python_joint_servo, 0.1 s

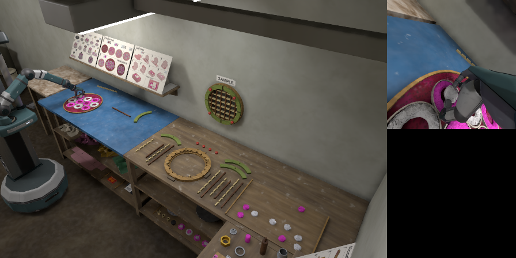R joints -92 50 81 12 0, 26 690 15, 0 0 -100, -3 100 0, 20, tips 17 22 106, 17 71 107, 6 45 63. Torso joints 514. Base. Camera 2371 -625 1393, -48 65 -59, 81 58 -1
arm.servo_j([-1.598, 0.875, 1.409, 0.211, -0.002])
arm.gripper.move(0.020)
arm.move_thumb(0.017, 0.022, 0.106)
arm.move_index(0.017, 0.071, 0.107)
arm.move_middle(0.006, 0.045, 0.063)
torso.move(0.514)
base.move(0.000, 0.000, 0.000)

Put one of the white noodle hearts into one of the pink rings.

arm.servo_j([-1.597, 0.873, 1.408, 0.213, -0.002])
arm.gripper.move(0.005)
arm.move_thumb(0.018, 0.025, 0.105)
arm.move_index(0.017, 0.069, 0.107)
arm.move_middle(0.006, 0.044, 0.064)
